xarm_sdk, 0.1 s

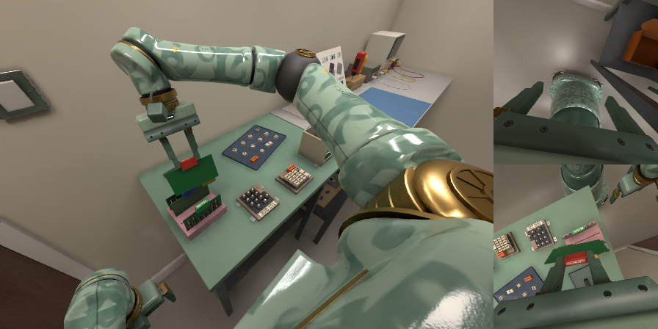R 465 -177 1065, -27 -1 -96, 20 98 -7, 39. L 341 73 781, 0 0 -100, 0 -100 0, 110. Base. Head -44 44. Camera 133 -56 1357, 52 -50 -70, -69 -72 0
right.set_servo_cartesian([465.3, -177.0, 1065.0, -175.9, -15.1, 167.6])
right.set_gripper_position(301)
left.set_servo_cartesian([340.9, 72.9, 781.1, 179.9, 0.1, 0.0])
left.set_gripper_position(850)
base.move(0.0, 0.0, 0.0)
head.move(-43.9, 44.0)

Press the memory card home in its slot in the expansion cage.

right.set_servo_cartesian([458.5, -227.0, 1083.6, -176.3, -13.4, 149.2])
right.set_gripper_position(1)
left.set_servo_cartesian([340.9, 72.5, 781.2, 180.0, 0.0, 0.0])
base.move(-0.1, 0.1, 0.0)
head.move(-43.8, 44.1)
